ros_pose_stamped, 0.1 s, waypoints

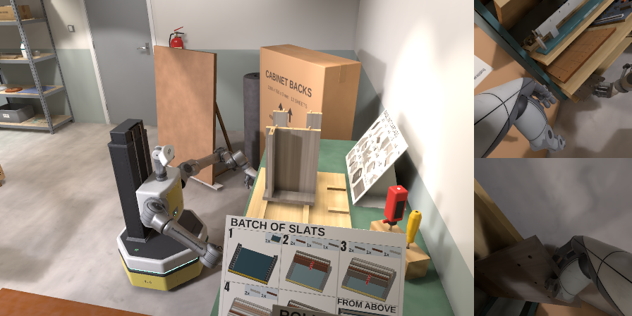R 717 52 7, 91 42 -1, -1 0 -100, 10, tips 16 34 132, 27 60 132, 6 60 137, -11 61 130. L 549 280 331, 0 0 -100, -97 26 0, 67, tips 12 -9 134, 25 -93 135, 7 -93 136, -12 -93 132. Base. Camera 873 -1559 1509, -20 87 -45, 98 21 -3
right_pose: {position: {x: 0.7173, y: 0.0516, z: 0.0065}, orientation: {x: -0.596, y: 0.384, z: -0.377, w: 0.596}}
right_gripper: {position: 0.0098}
right_thumb: {thumb_x: 0.0161, thumb_y: 0.0344, thumb_z: 0.1316}
right_index: {index_x: 0.0272, index_y: 0.0605, index_z: 0.1325}
right_middle: {middle_x: 0.0058, middle_y: 0.0602, middle_z: 0.1370}
right_ring: {ring_x: -0.0113, ring_y: 0.0612, ring_z: 0.1302}
left_pose: {position: {x: 0.5495, y: 0.2801, z: 0.3312}, orientation: {x: -0.608, y: 0.794, z: -0.001, w: 0.000}}
left_gripper: {position: 0.0675}
left_thumb: {thumb_x: 0.0118, thumb_y: -0.0092, thumb_z: 0.1338}
left_index: {index_x: 0.0250, index_y: -0.0929, index_z: 0.1354}
left_middle: {middle_x: 0.0067, middle_y: -0.0928, middle_z: 0.1355}
left_ring: {ring_x: -0.0116, ring_y: -0.0933, ring_z: 0.1316}
base: {forward: 0.0000, left: 0.0000, turn_left: 0.000}

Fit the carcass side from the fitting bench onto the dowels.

right_pose: {position: {x: 0.7145, y: 0.0509, z: 0.0078}, orientation: {x: -0.595, y: 0.385, z: -0.380, w: 0.594}}
right_gripper: {position: 0.0000}
right_thumb: {thumb_x: 0.0161, thumb_y: 0.0503, thumb_z: 0.1266}
right_index: {index_x: 0.0232, index_y: 0.0585, index_z: 0.1325}
right_middle: {middle_x: 0.0058, middle_y: 0.0462, middle_z: 0.1310}
right_ring: {ring_x: -0.0113, ring_y: 0.0590, ring_z: 0.1300}
left_pose: {position: {x: 0.5497, y: 0.2799, z: 0.3317}, orientation: {x: -0.608, y: 0.794, z: -0.003, w: 0.001}}
left_thumb: {thumb_x: 0.0121, thumb_y: -0.0084, thumb_z: 0.1342}
left_index: {index_x: 0.0257, index_y: -0.0922, index_z: 0.1354}
left_middle: {middle_x: 0.0067, middle_y: -0.0927, middle_z: 0.1355}
left_ring: {ring_x: -0.0115, ring_y: -0.0934, ring_z: 0.1316}
base: {forward: 0.0003, left: -0.0003, turn_left: 0.001}
